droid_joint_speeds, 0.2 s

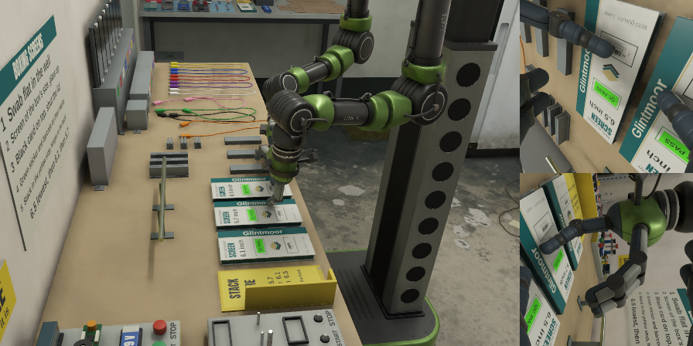R joints -39 -10 97 34 -53 -51, 368 186 915, 22 97 -7, 1 7 100, 126, tips 0 -77 145, 12 75 146, -12 74 147. L joints 20 -11 111 3 -99 -100, 393 225 869, 13 -67 -73, -9 72 -68, 95, tips 0 54 147, 12 -57 147, -12 -58 147. Torso joints 692. Base. Camera 590 1213 1463, -15 -85 -50, -99 15 5

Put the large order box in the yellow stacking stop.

[-0.01, 0.02, -0.12, 0.04, 0.09, -0.07, 0.00, 0.000, 0.006, 0.002, 0.000, 0.000, 0.000, 0.000, 0.000, 0.000, 0.16, 0.07, -0.09, 0.25, -0.05, 0.12, 0.13, 0.000, 0.009, -0.005, 0.000, 0.000, 0.000, 0.000, 0.000, 0.000, 0.000, 0.000, 0.000, 0.00]
